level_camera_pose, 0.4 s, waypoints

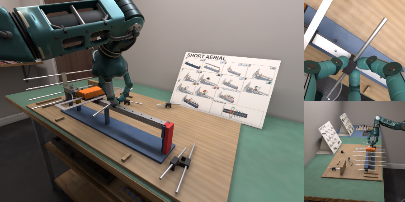R -103 181 440, 7 97 23, 87 5 -49, 13, tips 0 -19 152, 11 7 151, -11 6 150. Base. Camera 315, 2 38 93, 100 -5 0
R474545360507597523587505451013t500500500i500500500m500500500 B500500500

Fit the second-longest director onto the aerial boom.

R475546361503599516587505450000t500512494i494490495m499495499
